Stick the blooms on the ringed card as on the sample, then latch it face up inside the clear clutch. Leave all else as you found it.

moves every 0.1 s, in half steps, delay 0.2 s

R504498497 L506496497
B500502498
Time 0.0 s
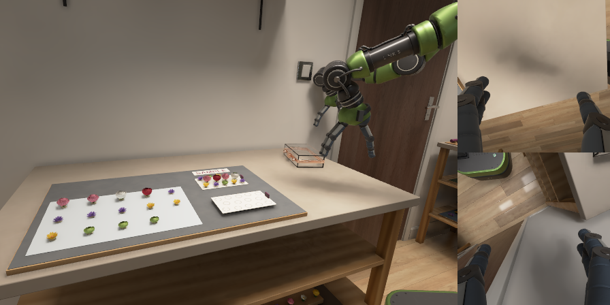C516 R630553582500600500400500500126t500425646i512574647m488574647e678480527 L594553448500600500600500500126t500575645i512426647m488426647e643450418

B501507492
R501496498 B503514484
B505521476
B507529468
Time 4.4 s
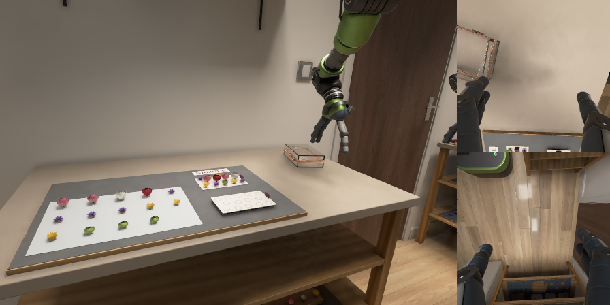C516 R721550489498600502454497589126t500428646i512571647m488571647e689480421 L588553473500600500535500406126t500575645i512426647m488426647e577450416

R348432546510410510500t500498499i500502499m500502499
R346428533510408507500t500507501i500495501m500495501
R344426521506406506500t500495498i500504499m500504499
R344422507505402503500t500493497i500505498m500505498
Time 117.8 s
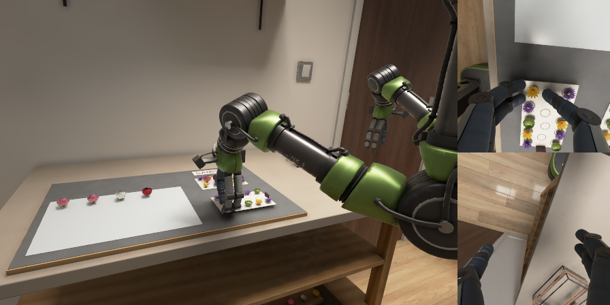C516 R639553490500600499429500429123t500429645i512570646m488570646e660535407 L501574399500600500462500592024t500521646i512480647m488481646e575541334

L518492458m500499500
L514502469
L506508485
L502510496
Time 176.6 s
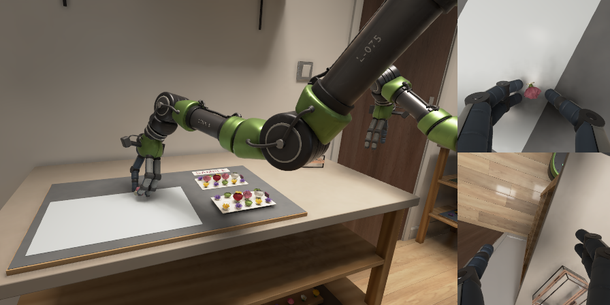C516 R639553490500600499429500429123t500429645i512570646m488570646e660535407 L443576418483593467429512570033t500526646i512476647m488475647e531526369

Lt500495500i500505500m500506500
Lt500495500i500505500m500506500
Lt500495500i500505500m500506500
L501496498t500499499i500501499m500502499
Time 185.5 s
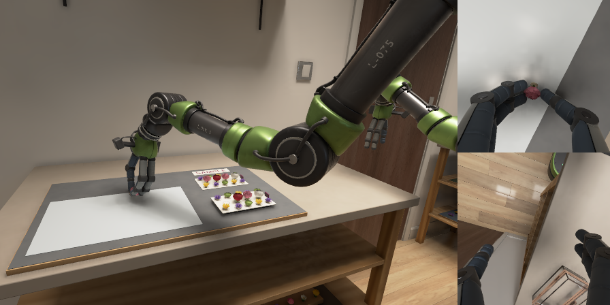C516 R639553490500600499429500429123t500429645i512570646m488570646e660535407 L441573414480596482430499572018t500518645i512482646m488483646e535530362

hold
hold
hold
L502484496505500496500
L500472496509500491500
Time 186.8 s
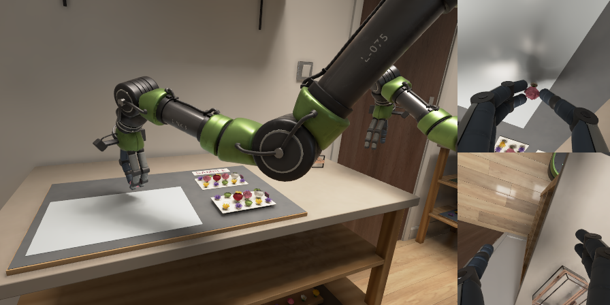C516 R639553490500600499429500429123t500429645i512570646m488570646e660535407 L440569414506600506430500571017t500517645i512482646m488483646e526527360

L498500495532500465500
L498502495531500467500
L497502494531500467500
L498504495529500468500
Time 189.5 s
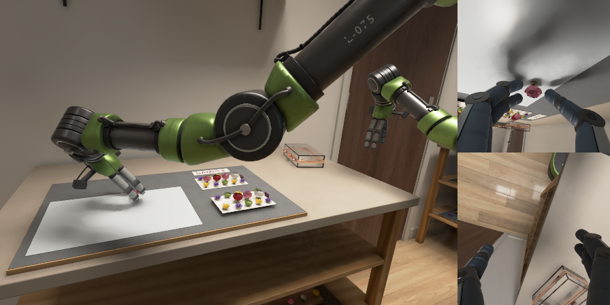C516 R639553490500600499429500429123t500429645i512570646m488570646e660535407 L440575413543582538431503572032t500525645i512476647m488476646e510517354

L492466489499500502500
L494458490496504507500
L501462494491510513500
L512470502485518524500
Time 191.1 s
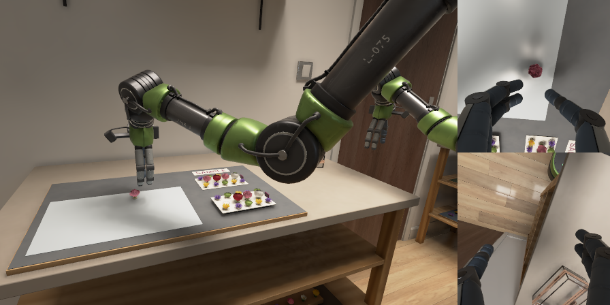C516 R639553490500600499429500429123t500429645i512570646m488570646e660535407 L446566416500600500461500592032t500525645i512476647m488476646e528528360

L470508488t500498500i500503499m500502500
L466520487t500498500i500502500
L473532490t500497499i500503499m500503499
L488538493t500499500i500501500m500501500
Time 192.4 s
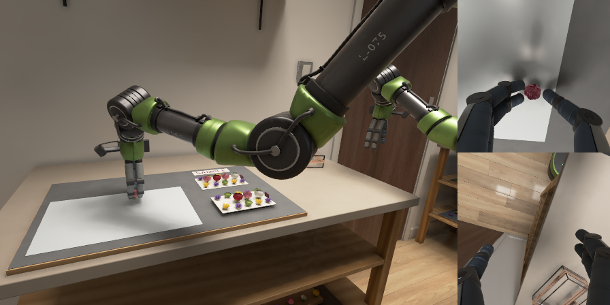C516 R639553490500600499429500429123t500429645i512570646m488570646e660535407 L440575414500600500461500592027t500522645i512478646m488479646e525526359

Lt500495500i500504500m500505500
Lt500499500i500501500m500501500
Lt500497498i500502499m500502499
Lt500497498
L503494499t500495499i500503500m500504499
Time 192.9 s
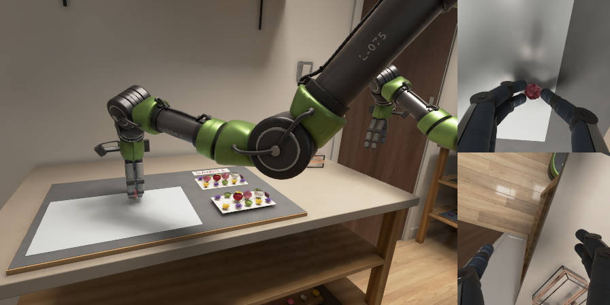C516 R639553490500600499429500429123t500429645i512570646m488570646e660535407 L440575414500600500461500592020t500519646i512481647m488482647e525526359

L503486499
L510462498
L522440496
L553436494
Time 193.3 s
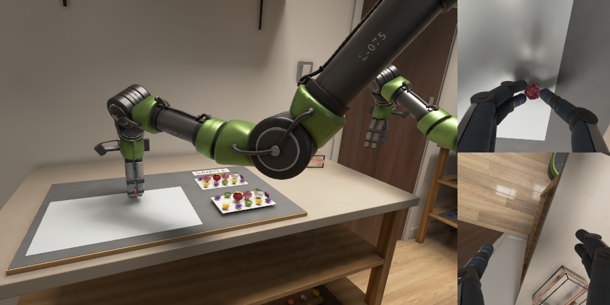C516 R639553490500600499429500429123t500429645i512570646m488570646e660535407 L440574414500600500461500592018t500517646i512482647m488482647e525526359

L583450490
L609472488
L623488486
L630496486
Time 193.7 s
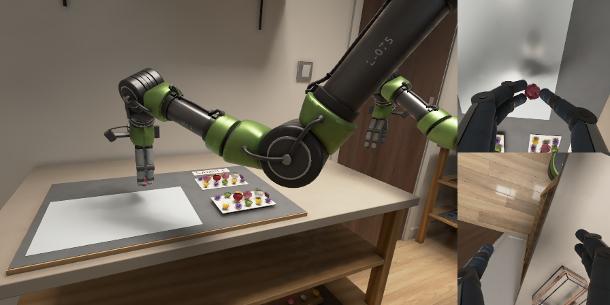C516 R639553490500600499429500429123t500429645i512570646m488570646e660535407 L449564413500600500461500592018t500517646i512482647m488482647e529529358

L633500485
L631502484
L631502484
L630502486
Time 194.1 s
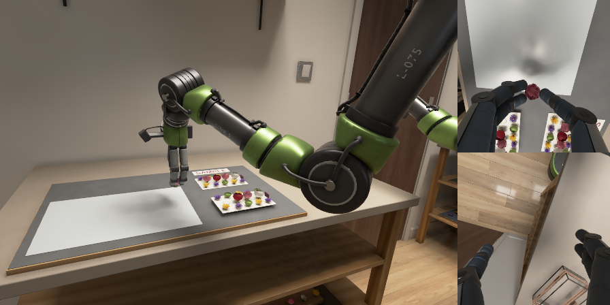C516 R639553490500600499429500429123t500429645i512570646m488570646e660535407 L471564411499600500461500592018t500517646i512482647m488483647e545537352

L626500486
L609500488
L587500490t500497499i500503499
L554500493
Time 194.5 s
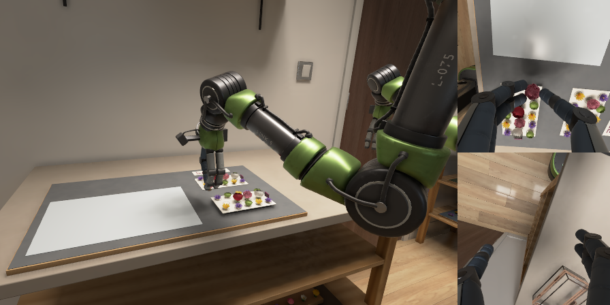C516 R639553490500600499429500429123t500429645i512570646m488570646e660535407 L492564408499600500461500592017t500517646i512482647m488483647e561541344

hold
L508500498
hold
hold
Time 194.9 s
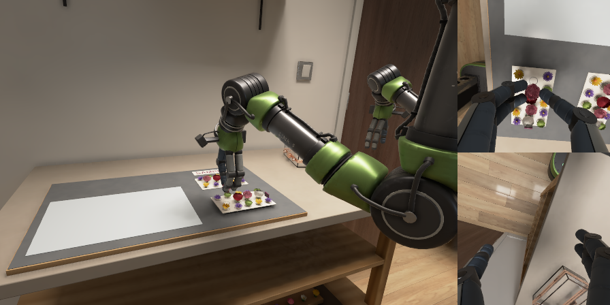C516 R639553490500600499429500429123t500429645i512570646m488570646e660535407 L501564407500600500461500592017t500517646i512482647m488483647e569541338

hold
hold
L499500497
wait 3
L502512501
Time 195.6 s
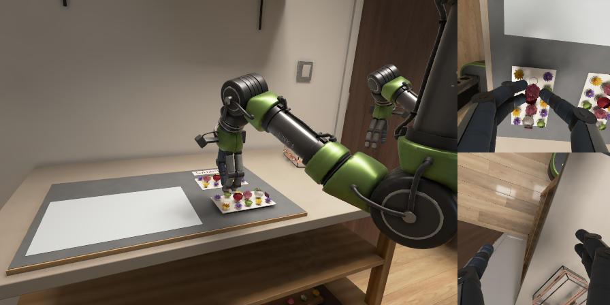C516 R639553490500600499429500429123t500429645i512570646m488570646e660535407 L501565407500600500461500592017t500517646i512482647m488483647e569541338

L501526503500502500500
L502536501
L500536500
L501524498
hold
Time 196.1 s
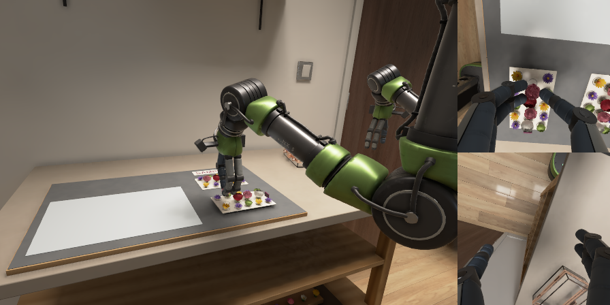C516 R639553490500600499429500429123t500429645i512570646m488570646e660535407 L501568407500600500461500592017t500517646i512482647m488483647e569541338

hold
hold
Lt500498499i500502499m500502499
Lt500499500i500501500m500501500
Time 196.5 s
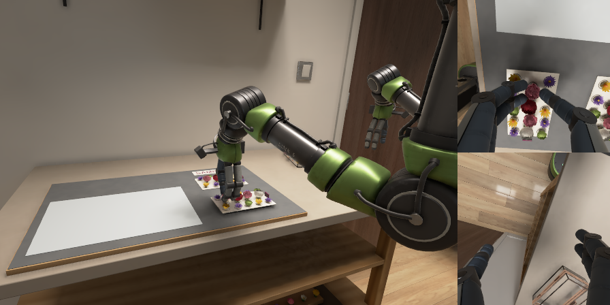C516 R639553490500600499429500429123t500429645i512570646m488570646e660535407 L501571407500600500462500592017t500517646i512482647m488483647e570541337

Lt500501500i500499500m500499500
Lt500502500i500497500m500498500
Lt500503500i500496500m500496500
Lt500504500i500495500m500495500
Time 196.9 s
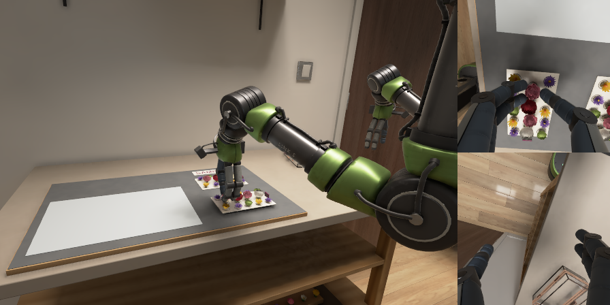C516 R639553490500600499429500429123t500429645i512570646m488570646e660535407 L501571407500600500462500592019t500518646i512482647m488482647e570541337

Lt500504500i500497500m500497500
Li500499500
L501496498
L502482496
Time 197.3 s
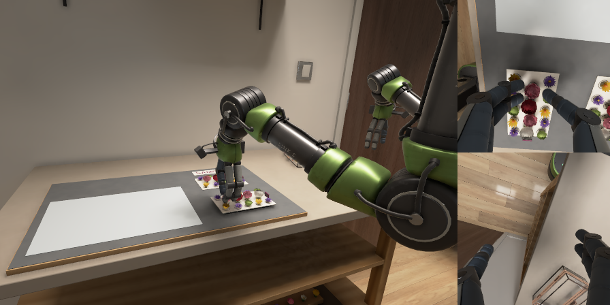C516 R639553490500600499429500429123t500429645i512570646m488570646e660535407 L501571407500600500462500592027t500522646i512477647m488478647e570541337

L505466491
L512468473
L521482457
L519498460
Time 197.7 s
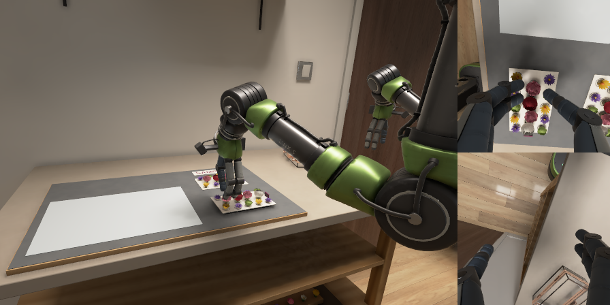C516 R639553490500600499429500429123t500429645i512570646m488570646e660535407 L501568407500600500462500592028t500523646i512478647m488478647e570541337

L511506474
L505510491
L501510498
hold
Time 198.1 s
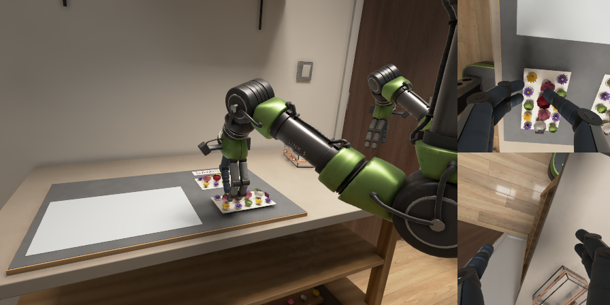C516 R639553490500600499429500429123t500429645i512570646m488570646e660535407 L504568401500600500461500592028t500523646i512478647m488478647e574541334

L501500498
L502488496
L504472502
L511462531502504501500
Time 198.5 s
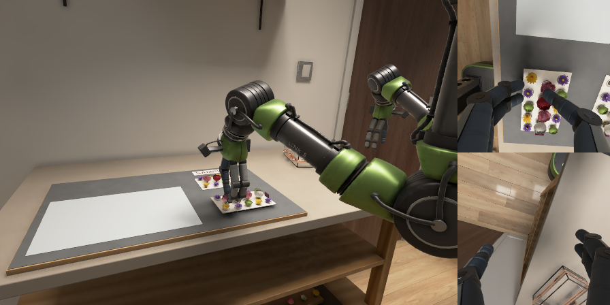C516 R639553490500600499429500429123t500429645i512570646m488570646e659535407 L504568401500600500462500592028t500523646i512478647m488478647e574541334

L519460562503510504500
L525470584503522506500
L529482590504532509500
L529490590506540510500
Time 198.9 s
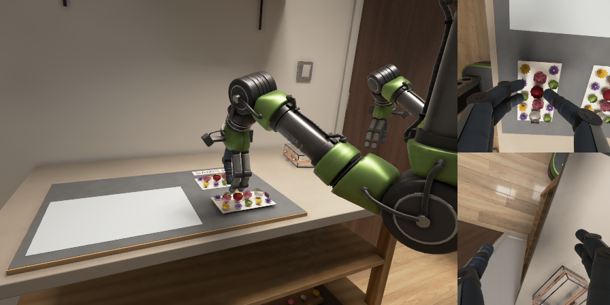C516 R639553490500600499429500429123t500429645i512570646m488570646e660535407 L506563407499600501465499594028t500523646i512478647m488478647e572541336

L530492588508544511500
L530494588508544511500
L530494588508544511500
L528496588508544511500
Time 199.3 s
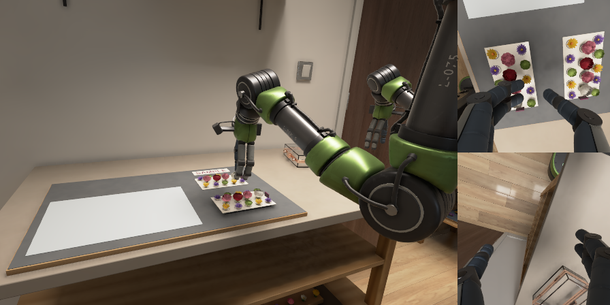C516 R639553490500600499429500429123t500429645i512570646m488570646e660535407 L510561423493600504487495599028t500523646i512478647m488478647e567541341

L528494588510546512500
L528494588510546512500
L528494588508544511500
L528494588508544511500
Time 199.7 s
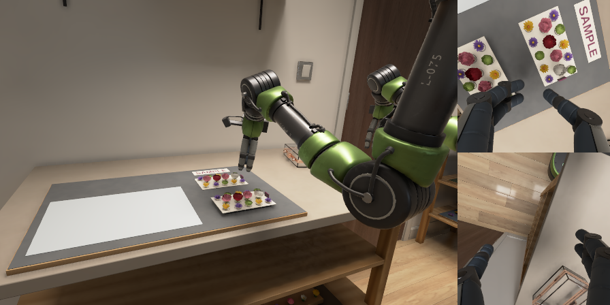C516 R639554490500600499429500429123t500429645i512570646m488570646e660535407 L515560438489599511514491599028t500523646i512478647m488478647e564540347

L528494588508544511500
L528494588508544511500
R496498498502502501500 L528494588508544511500
R473500504507510504500 L528494588508544511500
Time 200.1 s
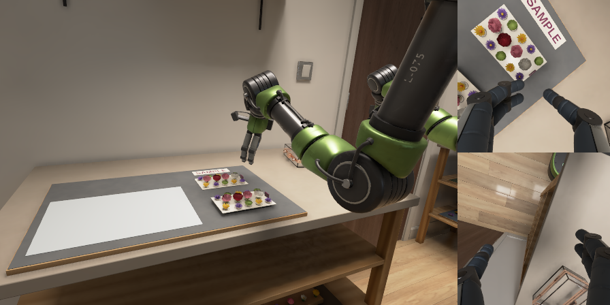C516 R639553490500600499429500429123t500429645i512570646m488570646e660535407 L520560453486597518539489591028t500523646i512478647m488478647e560539355

R445502509514520508500 L528494588508544511500
R419502516522528510500 L528494588508544511500
R407504516526532511500 L528494588508544511500
R402502518527534512500 L528494588508546511500
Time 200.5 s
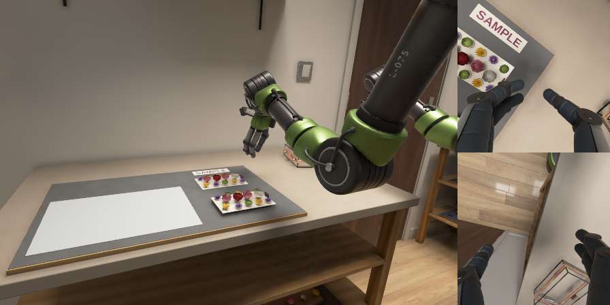C516 R634554491498600504425501434123t500429645i512570646m488570646e658534407 L524559469485596526562489578028t500523646i512478647m488478647e557536365

R400502517526534514500 L528494588508546511500
R400504517526536514500 L526494587508544511500
R400504517526536514500 L528494588508544511500
R402504518527534512500 L528494588508544511500
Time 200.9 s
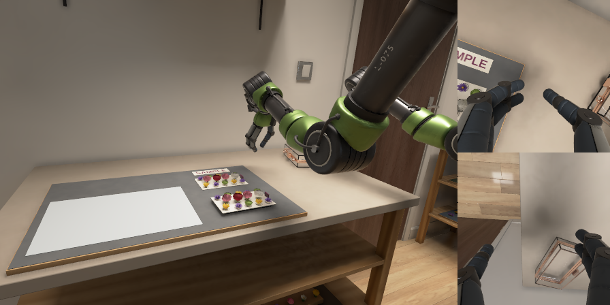C516 R617555495494598521413505451123t500429645i512570646m488570646e652533408 L529558484487593533581491558028t500523646i512478647m488478647e554531376

R401502520527534512500 L526494587508544511500
R399502519526534514500 L528494588508544511500
R402504518526534514500 L526492587508544511500
R410504515525532513500 L525492581509542509500
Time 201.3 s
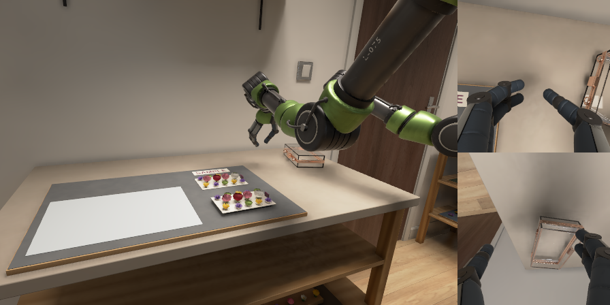C516 R600555499493593537405505471123t500429645i512570646m488570646e644529410 L534558499490591540594495535028t500523646i512478647m488478647e552523389

R423502513521528511500 L522494569507536508500
R449500507514518508500 L515496544505524507500
R476498503 L509496521503512504500
hold
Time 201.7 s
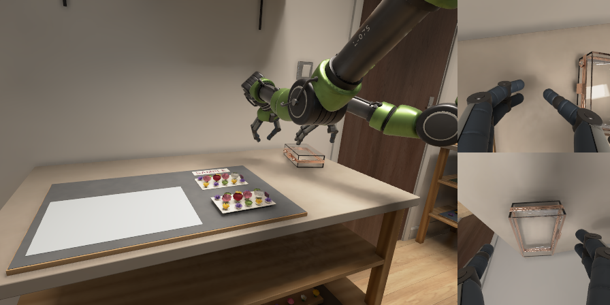C516 R585556502495586551401501489123t500429645i512570646m488570646e634523413 L538557513495589545599499512028t500523646i512478647m488478647e550512402

hold
hold
hold
hold
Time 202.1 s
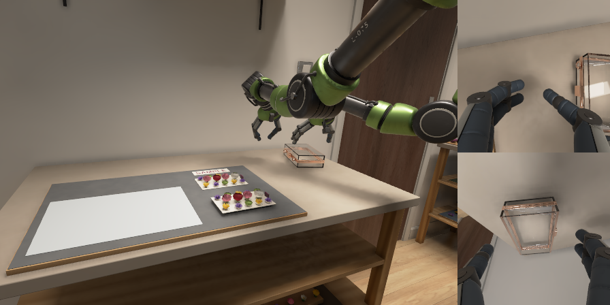C516 R583556503495585552400500491123t500429645i512570646m488570646e631521414 L538557515496589546600500509028t500523646i512478647m488478647e549509405

hold
R504500500
hold
hold
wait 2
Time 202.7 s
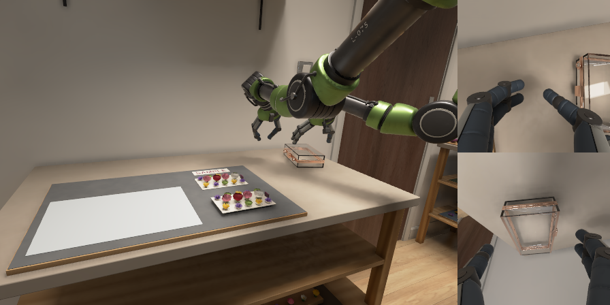C516 R583556503495585552400500491123t500429645i512570646m488570646e631522414 L538557515496589546600500509028t500523646i512478647m488478647e549509405

R501528512500502500500t500501500i500499500m500499500
R501554523
R500568530500504500500
R500562530
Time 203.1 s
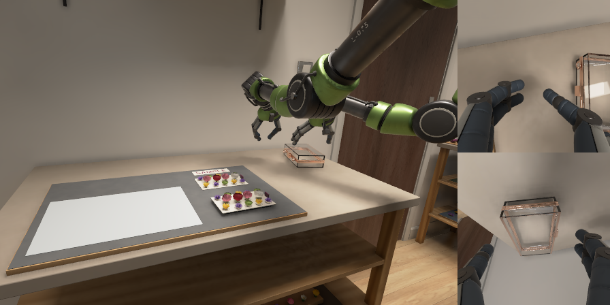C516 R583559504496585552400500491122t500430645i512569647m488569647e631521414 L538557515496589546600500509028t500523646i512478647m488478647e549509405

R498552529
R500544525
R500528516
hold
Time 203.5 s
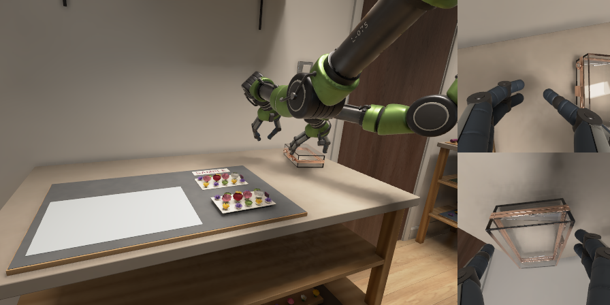C516 R583569509496585552400500493121t500430645i512569647m488569647e630518418 L538557515496589546600500509028t500523646i512478647m488478647e549509405

hold
hold
hold
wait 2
R501496498
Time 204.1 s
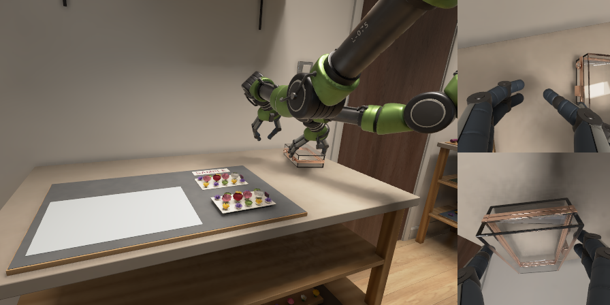C516 R583572511496585552400500493121t500430645i512569647m488569647e629517420 L538557515496589546600500509028t500523646i512478647m488478647e549509405

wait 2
Rt500505500i500495500m500495500
hold
Rt500505500i500495500m500495500
Rt500505500i500495500m500495500
Rt500501500i500495500m500495500
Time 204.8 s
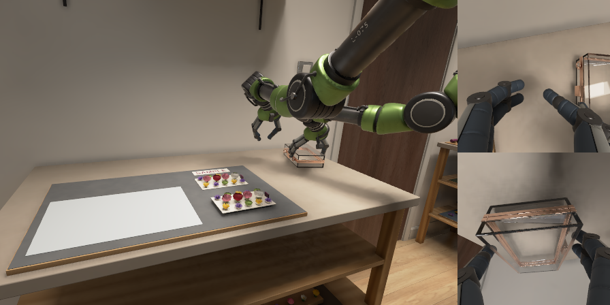C516 R583572511496585552400500493114t500434646i512565647m488565647e629517420 L538557515496589546600500509028t500523646i512478647m488478647e549509405

Rt500499500i500495500m500495500
Ri500499500m500501500
Rt500506501i500498501m500498501
Rt500512502i500496501m500495501
Rt500515502i500491501m500490501
Ri500490501
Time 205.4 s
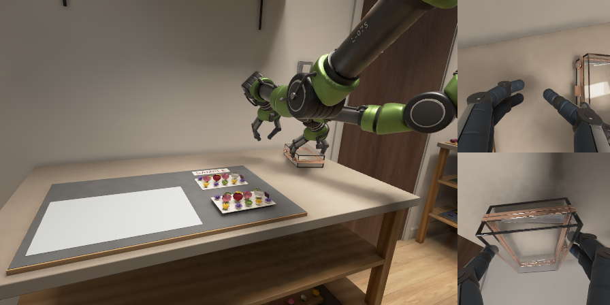C516 R583572511496585552400500493107t500436646i512560647m488560647e629517420 L538557515496589546600500509028t500523646i512478647m488478647e549509405

Ri500489501m500490501
R504498493500496500500 L507498488500496500500
R510498485500490500500 L514498469500492500500
R521498473500482500500i500490501 L527498446500484500500
R530498461500476500500 L536496424500478500500
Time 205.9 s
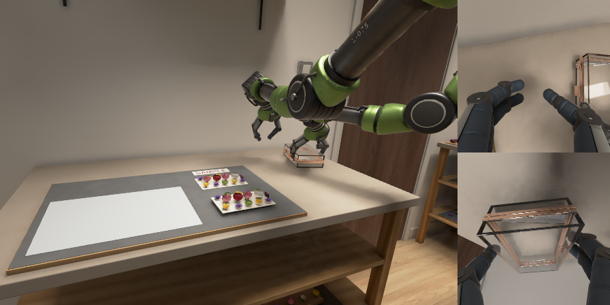C516 R583572511496585552400500492104t500439646i512559647m488560647e629517419 L539557514495589546599500510028t500523646i512478647m488478647e550509404

R537498452502470501500 L546496405500472500500
R542500447502466501500 L555498393500466500500
R544498447500464500500 L557498390500464500500
R541498449500466500500 L557498397500466500500
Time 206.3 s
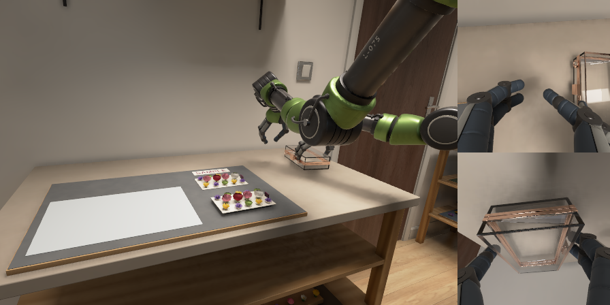C516 R587572504488585551403500478104t500439646i512560647m488560647e636525412 L544557502489589545597500523028t500523646i512478647m488478647e555522392

R535498455500470500500 L550498411500470500500
R528500465502474501500 L543500428500476500500
R520500475501482498500 L532500449500482500500
R512498486501490498500
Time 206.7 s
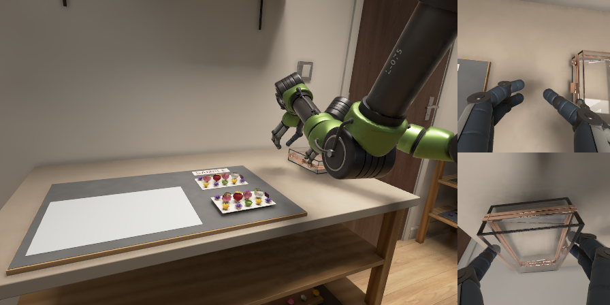C516 R593572496478585548409500459104t500439646i512560647m488560647e648534402 L553557485481589542591500541028t500523646i512478647m488478647e563533375

R506498494500496500500
L502498496
L501498498
hold
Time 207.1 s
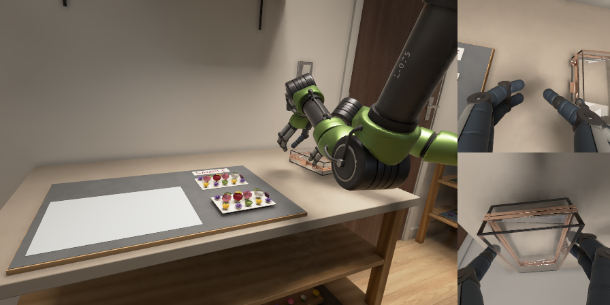C516 R595572494476585547411500453104t500439646i512560647m488560647e652536398 L556557480478589541588500547028t500523646i512478647m488478647e566536368

hold
Lt500512502i500488502m500488502
Lt500539502i500461502m500461502
Lt500561493i500443495m500443495
Lt500565482i500435482m500434482
Lt500546480i500453480m500452480
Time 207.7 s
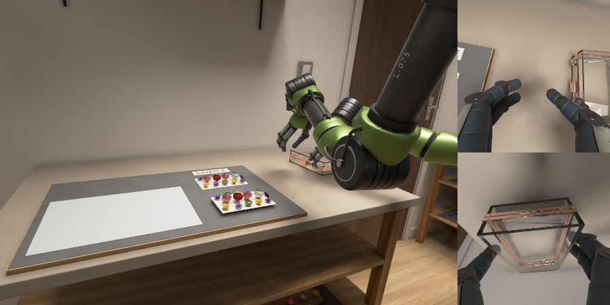C516 R595572494476585547411500453104t500439646i512560647m488560647e652536398 L556557480479589541588500547051t500535648i512466649m488467649e566536368

Lt500525483i500471483m500471483
Lt500510491
Lm500496496
L501500498t500496503i500503502m500503502
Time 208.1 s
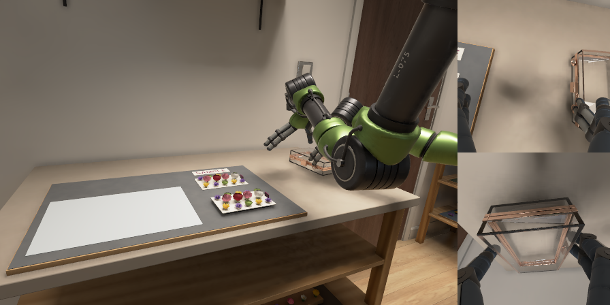C516 R595572494476585547411500453104t500439646i512560647m488560647e652536398 L556557480479589541588500547126t500599631i512403633m488402633e566536368

L500508504499500502500t500492506i500513508m500513508
L498520508498500504500t500494504
L496532516497500505500t500495503
L494540520497500505500t500497501i500502500m500502500
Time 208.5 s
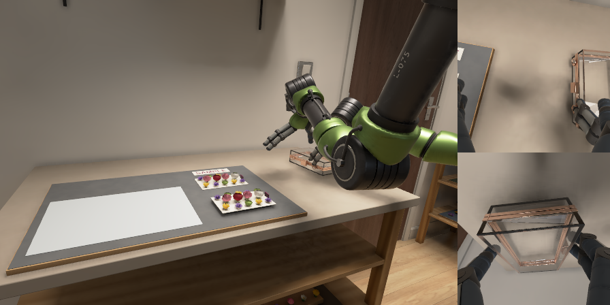C516 R595572494476585547411500453104t500439646i512560647m488560647e652536398 L556558480478589541588500547126t500596632i512405634m488405634e566536368

L493542521497500505500t500496503i500502501m500502501
L494540520497500505500t500498501i500503502m500503502
L496532516497500505500t500498502i500501501m500501501
L496526512t500498501i500502501m500503501
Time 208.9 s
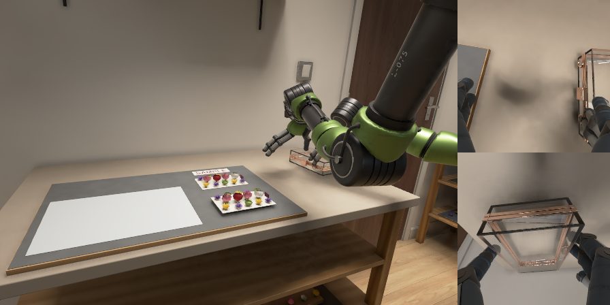C516 R595572494476585547411500453104t500439646i512560647m488560647e652536398 L555564484475589539588504547126t500591635i512411637m488411637e566535370

L501520507t500499501i500499499m500499499
L504518505
L510516503499500502500
L512514504m500499500
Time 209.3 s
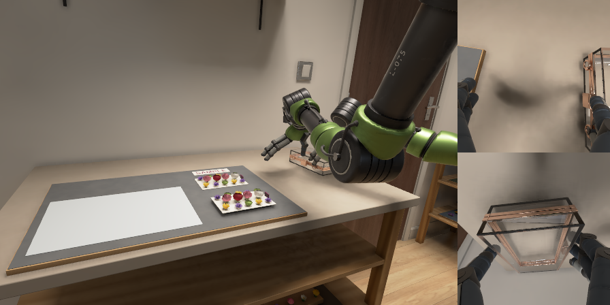C516 R595572494476585547411500453104t500439646i512560647m488560647e652536398 L554569486474589538588506547126t500590636i512412638m488413638e566534372

L510514503496500507500
L508514502493500512500
L504514500493500517500
L501516498491500518500
